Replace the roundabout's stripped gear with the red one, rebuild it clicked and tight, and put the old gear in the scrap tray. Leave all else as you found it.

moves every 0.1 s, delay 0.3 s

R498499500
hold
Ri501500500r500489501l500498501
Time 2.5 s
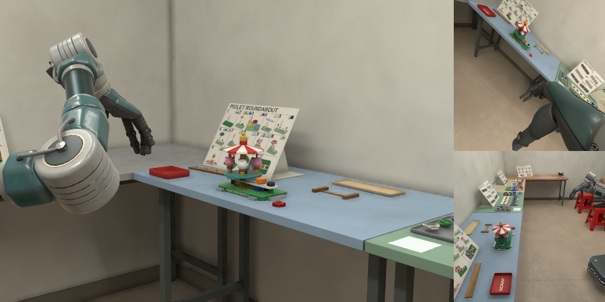C509 R446549536499600500567501574096t515488623i521606624m504606625r487607622l472604602e448542450

Ri502500500m501500500r500458494l502476507
R499500500m502500500r502437467l506446496
Rm502500500r503451448l507440468
Ri501500500r502479458l505464455
Rl501490466
hold
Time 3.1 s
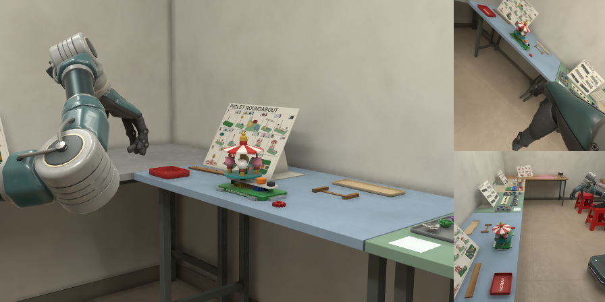C509 R446549536499600500567501574096t515488623i523606624m506606625r489542589l477548596e448542450

Ri500498501r500501495l500501495
R498495500t500506501i500491501m500494500l501501497
R498489500t500511501i500486501m500488500
R498485500t500512501i500488500m500488500
R498485500t500513500i500490500m500488500
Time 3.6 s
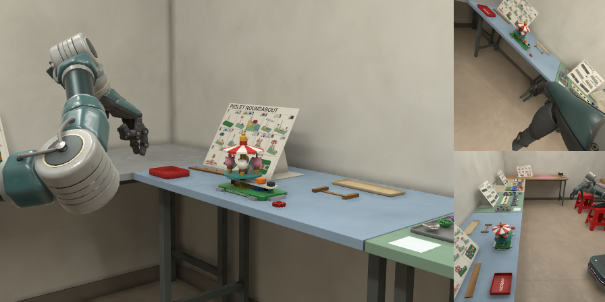C509 R446549536499600500567501574096t515489623i524602625m506605625r490540567l479539561e448542450

R498489500t500505500i500496500m500490500
R499494500t500506500i500496500m500495500
Rt500503500i500501500m501500500
Rt500512500i500496500m500497500r500500499l500500498
Rt500502500i500499500m500498500r501500500l500500499
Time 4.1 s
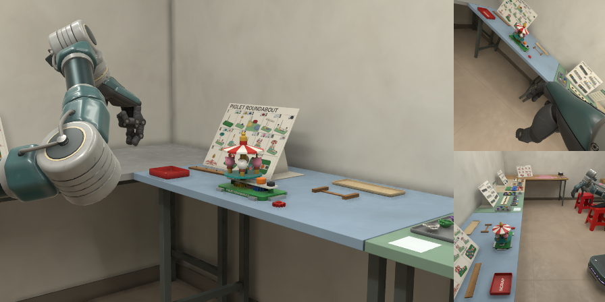C509 R446543536499600500567501574067t515505624i524587626m506587625r490540566l479539560e448540452

Rt500508500i500495500m500495500r500500499
Rt500496500i500501500m500500499r500500501l500500501
R497499500m500501500
hold
hold
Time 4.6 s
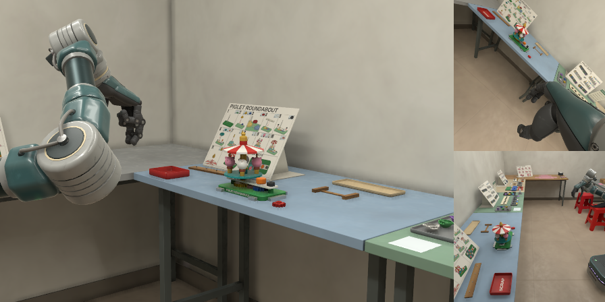C509 R446543536499600500567501574055t515513625i524583626m506584625r490540565l479539559e448540452

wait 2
R498496500e500497498
R498490500e500491498
R498483500e500484498
R499478500e500479498
R499473500e500476499
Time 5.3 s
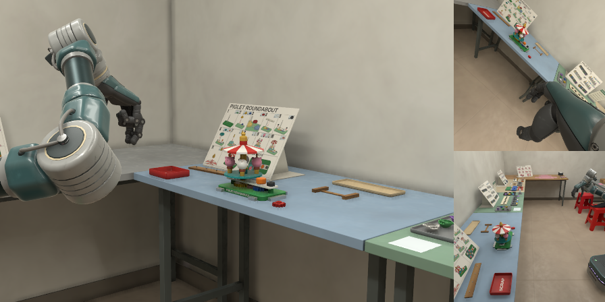C509 R446542536499600500567501574062t515508624i524585626m506586625r490540566l479539560e448537452

R498469500e500475501
R498472500e500476500
R498475500e500478499
R499478499e500479498
R498478500e500479498
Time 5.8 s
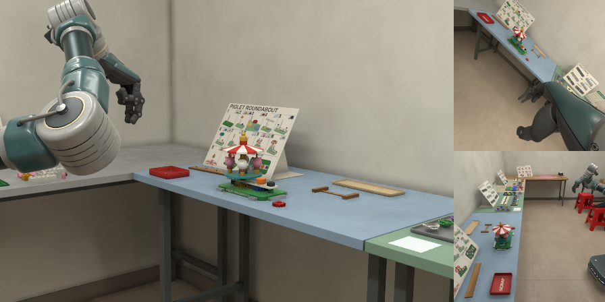C509 R446528537499600500567500574062t515508624i524585626m506586625r490540566l479539560e448525453

R498477500e500478498
R498476500e500478498
R498477500e500478498
R498477500e500478498
R499477500e500478498
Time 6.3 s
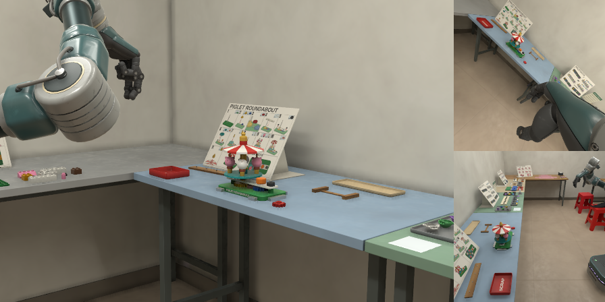C509 R446516536499600500567501574062t515508624i524585626m506586625r490540566l479539560e448512453

R499478500e500479497
R498483500e500481496
R498489500e500489495
hold
hold
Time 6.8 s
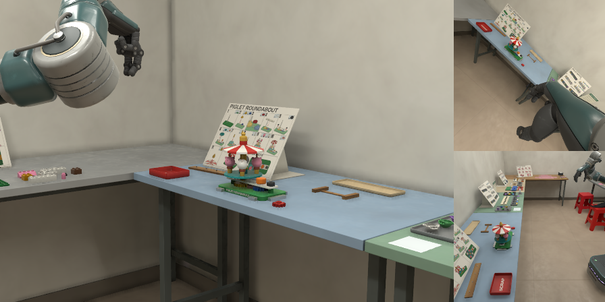C509 R446505537499600500567501574062t515508624i524585626m506586625r490540566l479539560e448501452

hold
hold
hold
B501500501
B505498505
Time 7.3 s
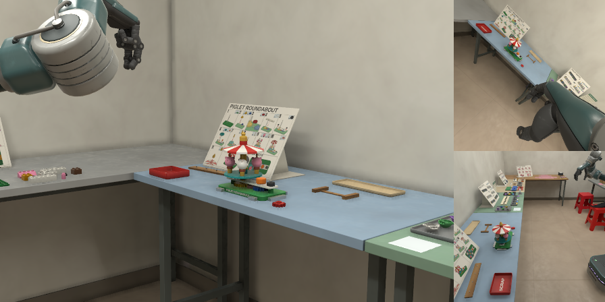C509 R446503536499600500567501574062t515508624i524585626m506586625r490540566l479539560e448499452

B510497510
B515495515
B519494519
B523492524
B527491528
B532490532
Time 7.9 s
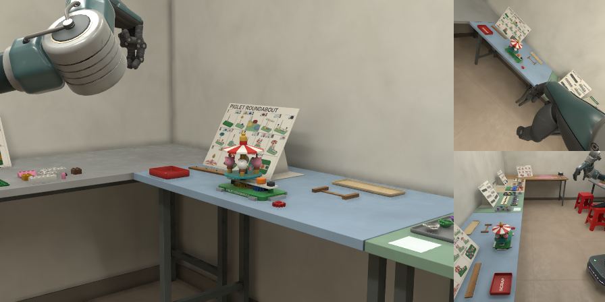C509 R448503543499600500565500576062t515508624i524585626m506586625r490540566l479539560e454499460

B536489536
B539488540
B542487544
B546486547
B549485550
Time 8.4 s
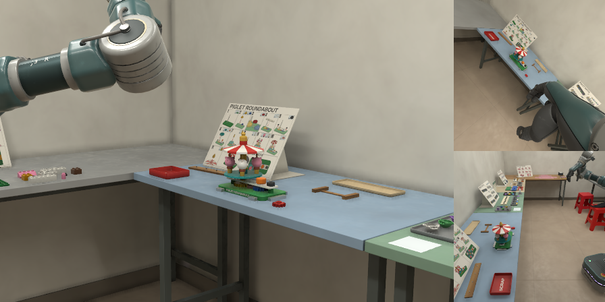C509 R455503566499600500555501583062t515508624i524585626m506586625r490540566l479539560e472499486

B552485552
B554484554
B556484556
B557483559
B559483560
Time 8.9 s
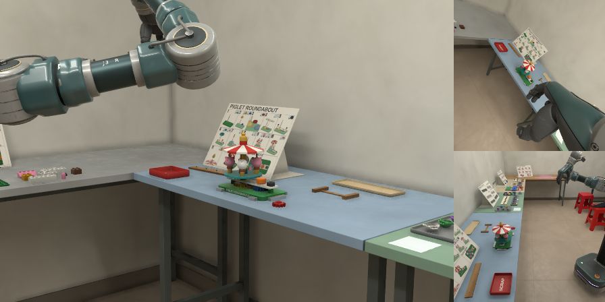C509 R461503603499600500540501592062t515508624i524585626m506586625r490540566l479539560e492499528

B560483561
B561483561
B561482562
B561482562
B560483561
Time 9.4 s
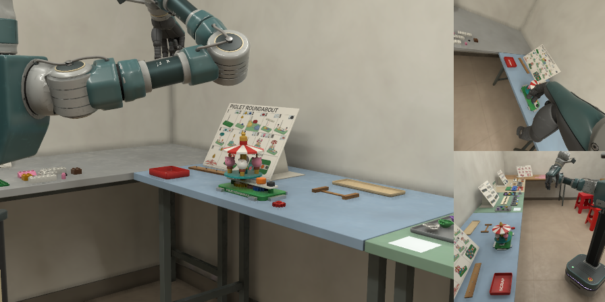C509 R459503648499600500519501598062t515508624i524585626m506586625r490540566l479539560e505499583

B559483560
B558483559
B557483557
B555484555
B553485553
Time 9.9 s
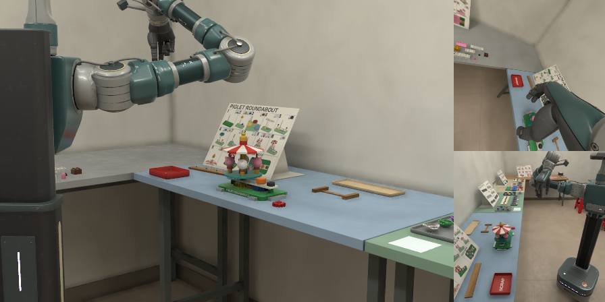C509 R446503693500600499496501600062t515508624i524585626m506586625r490540566l479539560e506499640

B550485551
B547486548
B544486545
B541487542
B537488538
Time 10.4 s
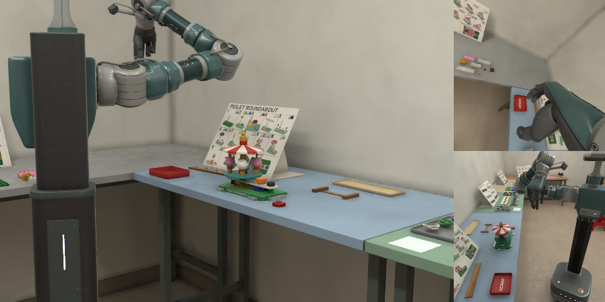C509 R427503730500600499476501597062t515508624i524585626m506586625r490540566l479539560e496499688

B533490534
B529491529
B525492525
B520493521
B516495517
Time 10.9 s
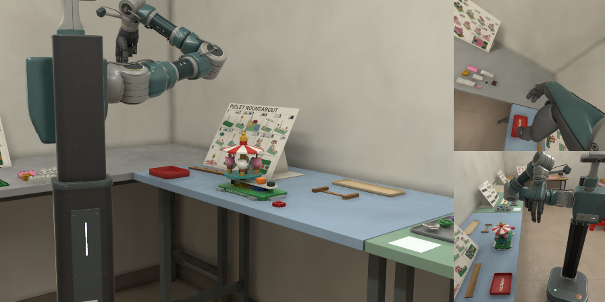C509 R409503753500600499463501593062t515508624i524585626m506586625r490540566l479539560e484499720

B512496512
B507498507
hold
hold
hold
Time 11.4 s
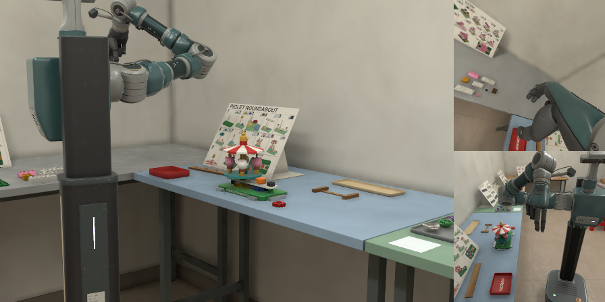C509 R399503763500600499457501590062t515508624i524585626m506586625r490540566l479539560e478499733

hold
hold
R499500499
hold
hold
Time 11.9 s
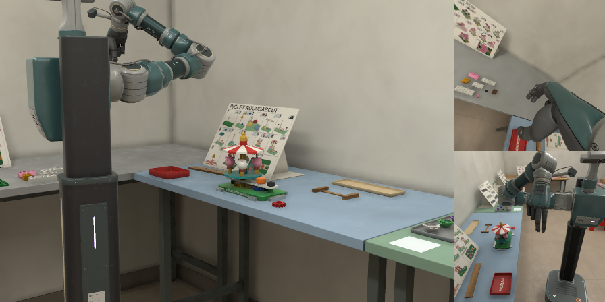C509 R399503763500600499457501590062t515508624i524585626m506586625r490540566l479539560e478499733

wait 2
R498499498500501501500
R497499497499502502500
R497498496498502502500
R496497496497503503500
R495496496497504504500
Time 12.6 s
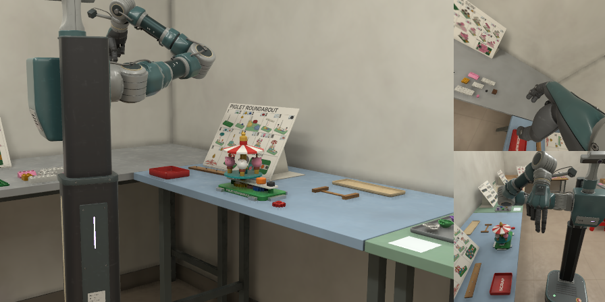C509 R399503763499600499458500591062t515508624i524585626m506586625r490540566l479539560e478499733

R494496495497504505500
R493496494496505506500
R492496493495506507500e497504503
R491495493494507508500e495504504
R490494493493508508500e497503503
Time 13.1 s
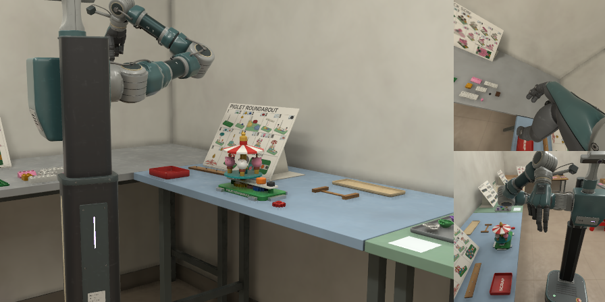C509 R396501761492599494463503593062t515508624i524585626m506586625r490540566l479539560e477499733

R490493492493508508500e496502503
R490493490492508509500e496503503
R489492490491509510500e496502503
R489491490490511510500e494502504
R489491490489511510500e494503504
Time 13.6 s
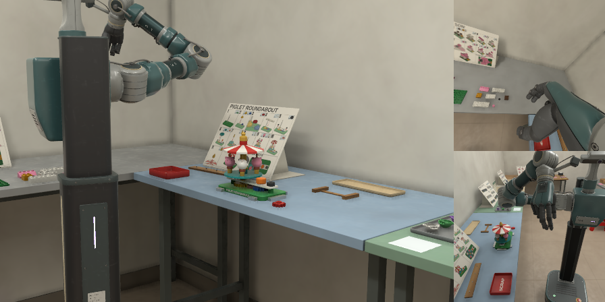C509 R391499758476596484475509596062t515508624i524585626m506586625r490540566l479539560e474500735

R488491490488511511500e494504504
R488489489487512511500e494503504
R489488488486513511500e493502504
R489489488485513511500e493503504
R489489489483513511500e492505505
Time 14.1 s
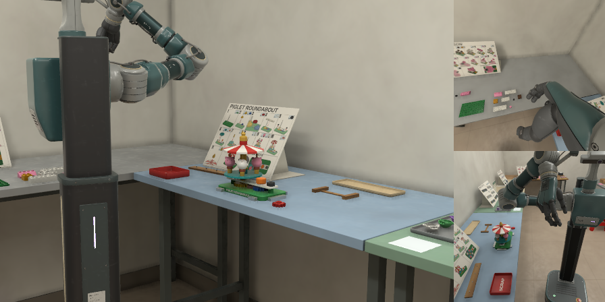C509 R384494753454585474492526596062t515508624i524585626m506586625r490540566l479539560e470501738

R490488489482514510500e491503505
R491487489481514510500e491504505
R492487488480515510500e491506505
R492487488479515509500e490505505
R493487489478515508500e490505505
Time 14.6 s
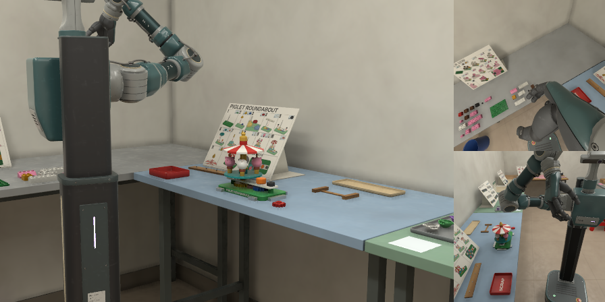C509 R378487747431564466507553584062t515508624i524585626m506586625r490540566l479539560e465502740

R494487489477515507500e490506505
R496489489475515506500e490508505
R498489489474515505500e490509505
R499489489473515504500e489508505
R500490489473515503500e488509505
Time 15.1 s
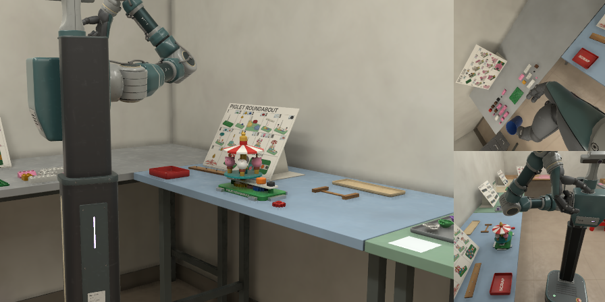C509 R374479742413538468517583553062t515508624i524585626m506586625r490540566l479539560e459505743

R501491490472515502500e487510505
R503491490470514500500e489509504
R505492490470514499500e488509504
R506494490470513497500e488512504
R508495490469512496500e486512504
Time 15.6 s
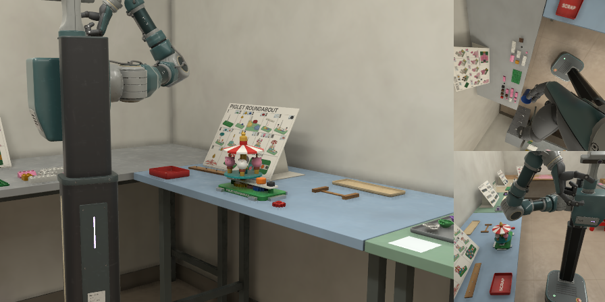C509 R374473738404519480519598501062t515508624i524585626m506586625r490540566l479539560e453509746

R510496491468512494500e488511503
R511496491468511492500e487512503
R513497491468510491500e486512503
R514498490469508489500e487512502
R516500491469507487500
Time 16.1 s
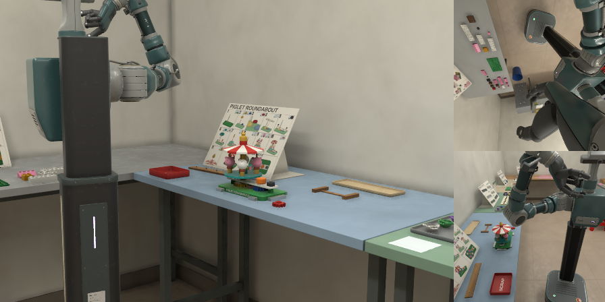C509 R378470734402518493519580444062t515508624i524585626m506586625r490540566l479539560e446514748

R518500492469507486500e486514501
R521500492469506485500e478517502
R520502493470504484500e480517501
R522503494471502482500e488514500
R524503494472501481500e485513500
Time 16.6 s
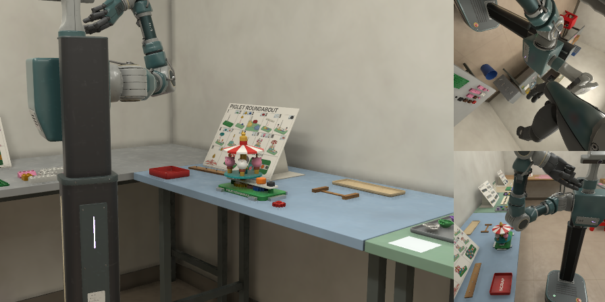C509 R388470730407535492520532407062t515508624i524585626m506586625r490540566l479539560e438520749

R525503495473500480500e486515499
R527504495474497479500e485516498
R531507492477490479500e481518497
R539512485482480483500e475520496
R550515477493472491500e474518495
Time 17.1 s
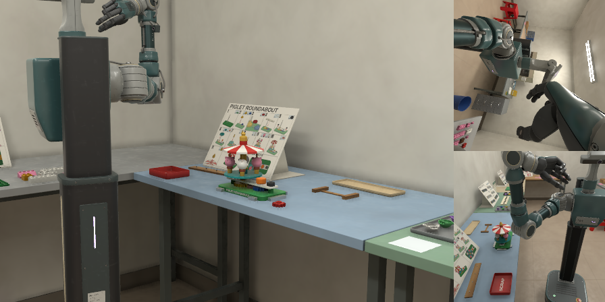C509 R401473727422555471518475405062t515508624i524585626m506586625r490540566l479539560e431528748

R560516469507471500500e483507497
R566518462520474506500e496493501
R567522460528477509500e507484504
R563527464530479508500e509481504
R557532471531481505500e510480503
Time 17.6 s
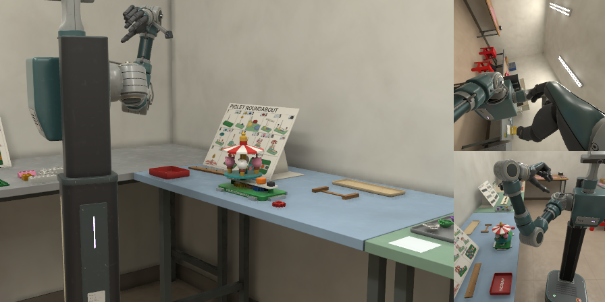C509 R432481714452564440550464421062t515508624i524585626m506585625r490540566l479539560e422533747

R551535479532483503500e511482503
R545537484532484501500e512482502
R541536489533486499500e512483502
R537534491534488497500
R533531492534490496500
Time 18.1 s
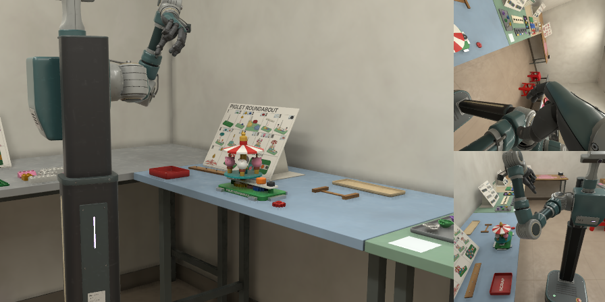C509 R459497702459584465574508433062t515508624i524585626m506586625r490540566l479539560e427523749

R532526492530486497500
R531519491521478501500
R529513490510470504500e507461496
R527510490504467504500e503458493
R525511493503466502500e502460491
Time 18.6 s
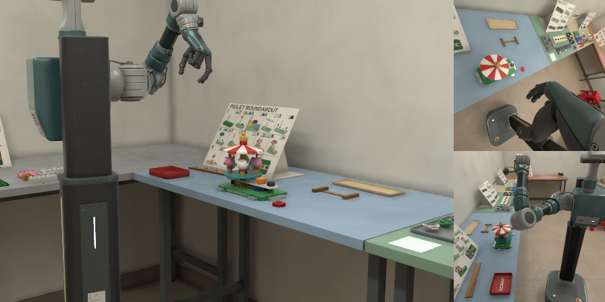C509 R479513700464593507587536466062t515508624i524585626m506586625r490540566l479539560e435509749

R524513495504467501500e504463490
R523514498505469500500e506465489
R522515500505470498500e507467487
R521515502506471497500e507469487
R520515505507473496500e507470486
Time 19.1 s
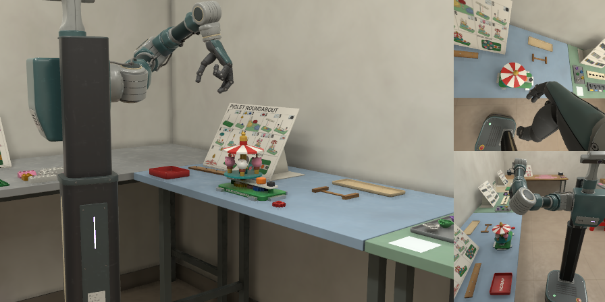C509 R492520697458590492588543522062t515508624i524585626m506585625r490540566l479539560e437488744

R518514508507475495500e507472485
R516514510507477494500e506475485
R515513511507479494500e507477485
R513511512507481494500e508479485
R512510513507483494500e508481486
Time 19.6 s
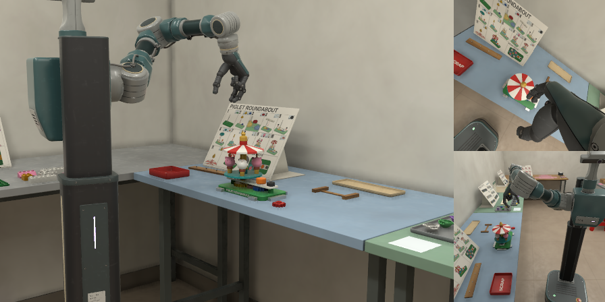C509 R504528700469594484567534566062t515508624i524585626m506585625r490540566l479539560e440473736

R511509513507484493500e508483486
R509507513507486493500e507485486
R508506513506488494500e507487487
R507505512506489494500e507488488
R506504511506490494500e507490489
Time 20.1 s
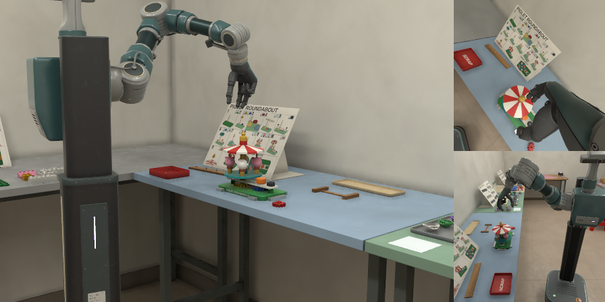C509 R511535708484598488544518588062t515508624i524585626m506585625r490540566l479539560e444463728

R505503510505492495500e507491490
R504502509504493496500e506493491
R503502508504494496500e506494493
R502501507503495497500e505496494
R502501505502496497500e505496495
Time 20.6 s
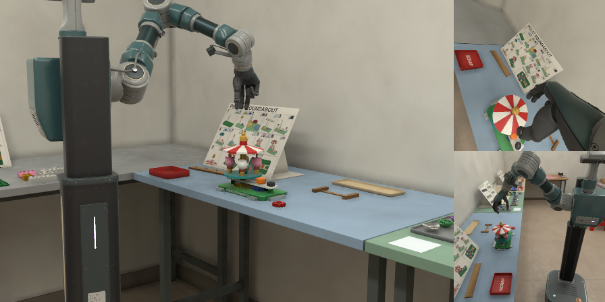C509 R515537715495600495528506596062t515508624i524585626m506585625r490540566l479539560e446457723

R501500503502497498500
hold
hold
R500511499t500501500m500499500
R500523499t500505500i500496500m500495500
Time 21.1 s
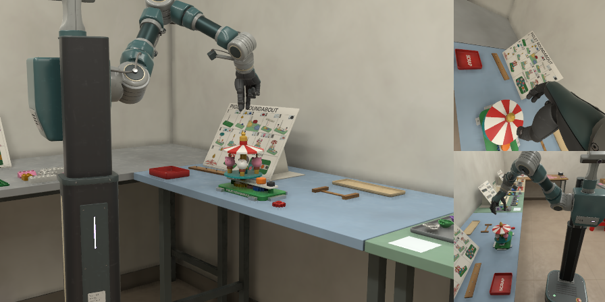C509 R517538718500600500521500598062t515508624i524585626m506585625r490540566l479539560e447455720

R501531499
R501533499t500505500i500496500m500495500
R500534499500500499500t500504500i500496500m500495500
R500533499t500504500i500495500m500495500
R500530499t500504500i500495500m500495500
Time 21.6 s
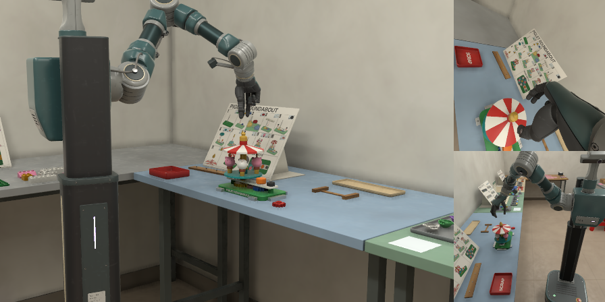C509 R517548719499600500521500598054t515512624i523582626m506581625r490540566l479539560e453458722

R500524499t500504500i500494500m500495500
R500513499t500504500i500494500m500495500
R499504498t500504500i500494500m500495500
Rt500504500i500494500m500495500
R499499499t500504500i500494500m500495500
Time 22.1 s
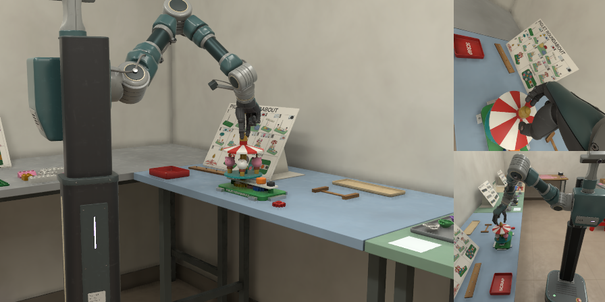C509 R518564719500600500521500598040t515518624i523574626m506573625r490540566l479539560e461463723

Rt500505500i500494500m500495500
Rt500505500i500494500m500495500
Rt500505500i500499500m500495500
Rt499505500m500499500
Rt499505500i500500499
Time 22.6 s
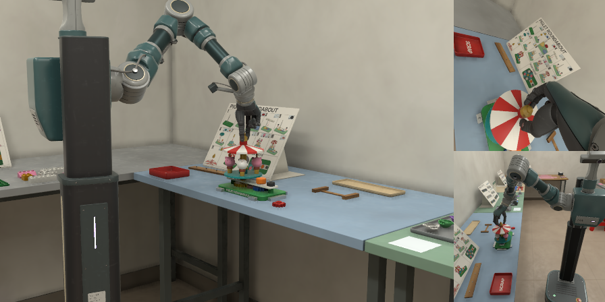C509 R518564719500600500521500598026t515525625i524566626m506565626r490540566l479539560e461463723

Rt500507498i499492498m500495498r500500499l500500499
R500500499501497500500t501515495i499487497m500489496r500500497l500500497
R500500499501493500500t502521492i498485495m499486494l501500497
R500499498500485500500t501515495i498490497m499491496r500500497
R500499498500476500500r500500497l501501498
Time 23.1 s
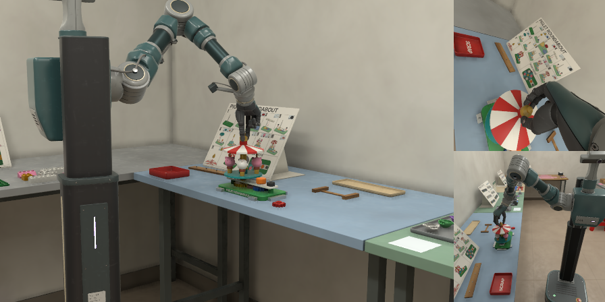C509 R518564719500600500519500598019t515529624i524563626m506563626r490540565l478539558e462463723

R500499498500462499500t501516495r500500497l501500498
R500499498500449499500t501518494i498489496m500491496r500500497l500500498
R500499498499443500500t501520493i498487496m500490496r500500497l500500498e524513494
R500499498499442500500t501521493l500500498
R500499498500442499500r500501497l500501498
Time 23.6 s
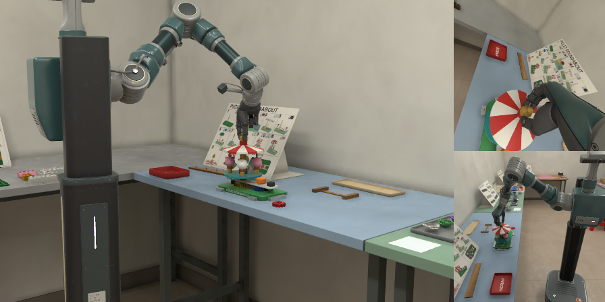C509 R518564719500600500455500589018t516530624i523563626m505562625r491540560l479540554e470467721

R500499498500442499500
R500499499499442499500
R501499499499442500500r499501499l500501499
R501499499499442500500e492504509
R501499499499442499500
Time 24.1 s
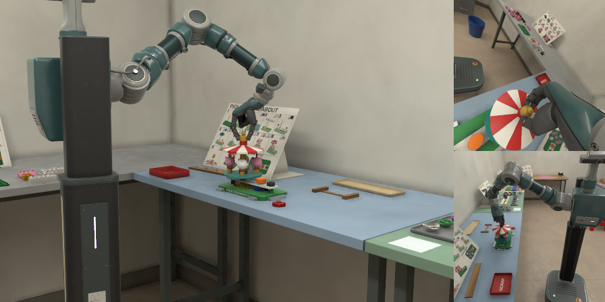C509 R517564719500600500400500506018t516530624i524563626m505562625r491541557l479541552e474472722

R501499499500442499500t501521493m500489495r500502499
R501499499500442499500
R500499499500441499500e469488507
R500499499500441498500
R500499499500442498500
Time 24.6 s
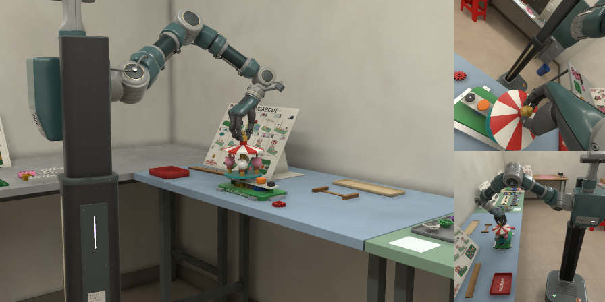C509 R517564719500600501437500423018t515530624i524563626m505562625r490543556l478541551e464470727

R500499500499442499500e467481496
R500499500499442499500
R500499499500442499500
R500499499500443499500
R500499499500443499500
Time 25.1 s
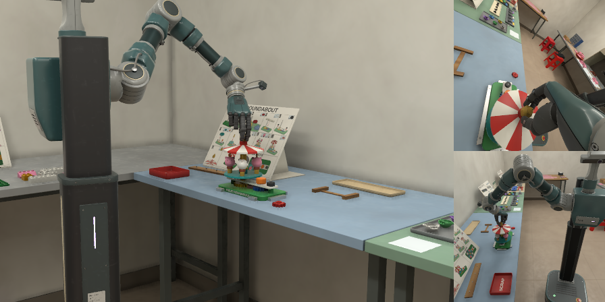C509 R517564719500600500537500407018t514529624i523562626m505562625r490543556l478541551e446460726

R500499499500443499500
R500499499500443499500
R500499499500443499500
R500499499501443499500
R500499499501443499500e534500490
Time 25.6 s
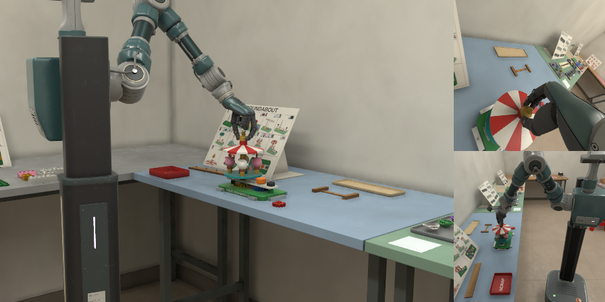C509 R518564719500600499599500486018t515529624i523562626m506561625r490543556l478541551e440452719

R500499499501443499500
R500499498501443499500e542509494
R500499498500443499500e538520506
R500499499499443499500e537523507
R500499498500446500500
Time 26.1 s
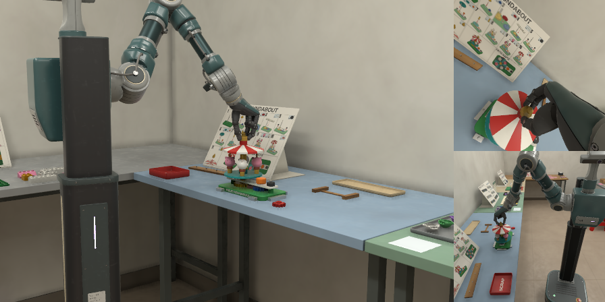C509 R518564719500600500561499579018t515529624i524562626m506561625r490543556l478541551e455453715

R500499497500466500500
R500499497500488500500
hold
R500499498
Rt502516495i499490497m500492497
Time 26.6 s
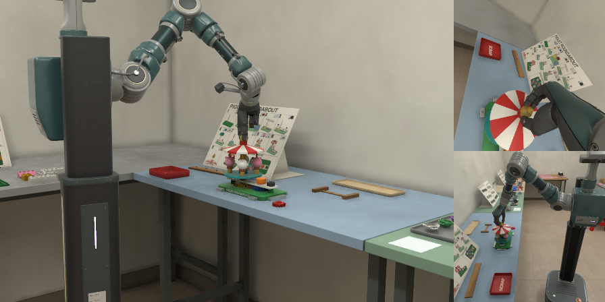C509 R518564719501600500493500600018t515530624i524563626m506562625r490543556l478541551e467460716

Rt501506499i500497499m500497499
R501500498500503500500t500499500i500501500m500501500
R500500498500507500500t500499500i499501500
R500500498500514500500t500498500i499501500m500501500
R500500499500531500500t500497500i499501500m500501500
R501500499500548500500t500494500i500506499m500505499r500499501l500499501
